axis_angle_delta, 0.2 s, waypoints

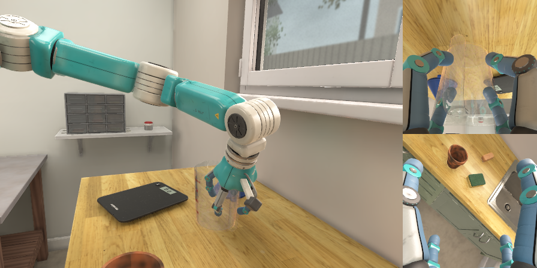R 379 -94 347, 32 72 -61, 88 -47 -11, 126, tips 0 -73 123, 72 0 123, 0 72 123, -72 0 123. L 487 459 103, -32 33 -89, -7 -94 -33, 55, tips 0 33 123, 34 0 123, 0 -35 123, -34 0 123. Camera 691 -4 343, -50 85 -18, 86 51 3

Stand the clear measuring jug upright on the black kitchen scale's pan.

right position: 0.0 0.0 0.1; rotation: 0.07 -1.00 0.05 0.1
left position: 0.3 0.3 0.0; rotation: 0.00 0.02 1.00 2.5; gripper: 4.6; thumb: 0.0 -0.5 0.0; index: -0.5 0.0 0.0; middle: 0.0 0.5 0.0; ring: 0.5 0.0 0.0
